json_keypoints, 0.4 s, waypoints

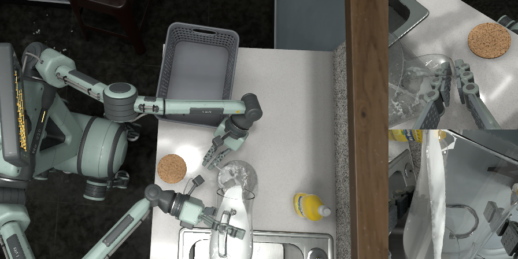R 749 -141 207, 99 -14 -3, 1 -14 99, 108. L 644 17 82, -29 -64 -71, -91 42 -1, 9. Camera 602 -30 1066, -3 14 -99, 98 20 0
{"right": {"points": [630.5, -124.3, 211.2, 748.6, -131.6, 144.2, 750.2, -149.6, 270.5]}, "left": {"points": [679.5, 94.1, 166.4, 631.2, 22.9, 81.6, 657.2, 10.8, 81.8]}}

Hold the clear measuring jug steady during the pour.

{"right": {"points": [629.1, -121.8, 216.7, 747.0, -133.2, 154.7, 748.8, -143.5, 272.2]}, "left": {"points": [678.9, 93.7, 167.0, 633.7, 21.3, 82.0, 651.9, 12.8, 82.0]}}
